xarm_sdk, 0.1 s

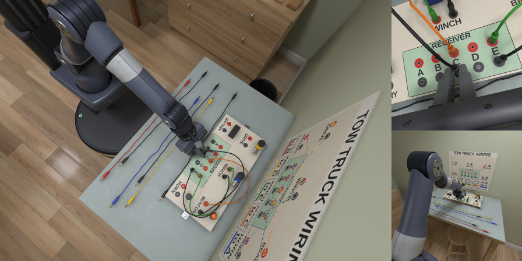R 674 2 63, 58 0 -81, -1 -100 0, 10. Base. Camera 708 -175 831, -13 29 -95, 80 59 7
arm.set_servo_cartesian([673.8, 1.9, 63.3, 179.9, -35.4, -0.3])
arm.set_gripper_position(79)
base.move(0.0, 0.0, 0.0)

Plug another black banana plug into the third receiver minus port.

arm.set_servo_cartesian([672.7, 2.1, 47.4, 180.3, -33.7, -0.5])
arm.set_gripper_position(0)
base.move(0.0, -0.1, 0.0)
